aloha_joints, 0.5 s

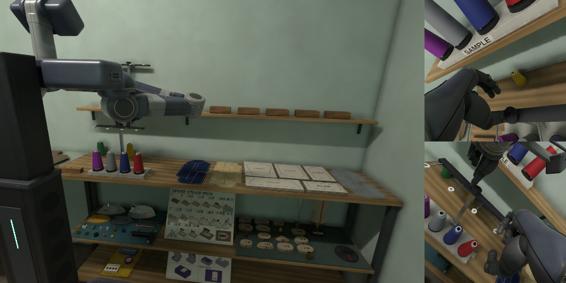R joints 43 90 -68 137 65 -97 74, 363 -96 296, 8 2 -100, 97 23 8, 20, tips 17 23 106, 17 71 107, 6 43 74, -10 40 66, -22 39 60. L joints 18 103 -89 100 65 -99 103, 495 53 285, 4 2 -100, -92 -40 -5, 33, tips 13 -22 124, 23 -69 125, 6 -70 125, -10 -41 61, -22 -40 56. Torso joints 608. Base. Camera -632 -634 522, 96 12 -27, 14 -99 3
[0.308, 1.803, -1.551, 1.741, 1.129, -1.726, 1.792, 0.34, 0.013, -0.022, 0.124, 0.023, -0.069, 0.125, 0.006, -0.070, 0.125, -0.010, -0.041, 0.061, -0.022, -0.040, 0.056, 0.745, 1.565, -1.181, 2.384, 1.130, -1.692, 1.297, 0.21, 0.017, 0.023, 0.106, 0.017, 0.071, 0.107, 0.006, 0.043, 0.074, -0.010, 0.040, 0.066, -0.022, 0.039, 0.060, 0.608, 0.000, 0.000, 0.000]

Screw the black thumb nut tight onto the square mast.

[0.311, 1.800, -1.548, 1.743, 1.127, -1.728, 1.791, 0.27, 0.020, -0.028, 0.124, 0.023, -0.069, 0.125, 0.006, -0.069, 0.125, -0.010, -0.041, 0.062, -0.021, -0.040, 0.056, 0.747, 1.563, -1.182, 2.383, 1.129, -1.690, 1.295, 0.21, 0.017, 0.022, 0.107, 0.017, 0.071, 0.107, 0.006, 0.043, 0.074, -0.010, 0.040, 0.065, -0.021, 0.039, 0.060, 0.608, 0.000, 0.000, 0.000]
